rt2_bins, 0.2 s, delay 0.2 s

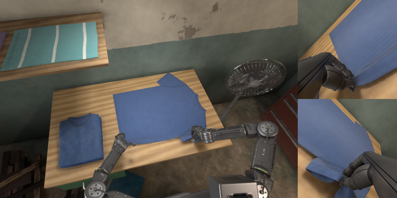R 483 -155 69, -3 0 -100, 100 -4 -3, 0, tips 13 32 105, 19 43 106, 3 43 105, -10 38 103, -24 40 92. L 569 315 34, -2 0 -100, -100 3 2, 0, tips 13 -31 106, 19 -42 106, 5 -43 106, -10 -38 103, -24 -40 92. Base. Camera 82 292 1202, 55 -17 -82, -26 -97 2

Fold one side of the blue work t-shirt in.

0 144 127 142 127 131 128 255 128 128 128 128 128 128 128 128 128 128 128 128 128 128 128 130 128 132 129 132 128 255 128 128 128 128 128 128 128 128 128 128 128 128 128 128 128 128 128 128
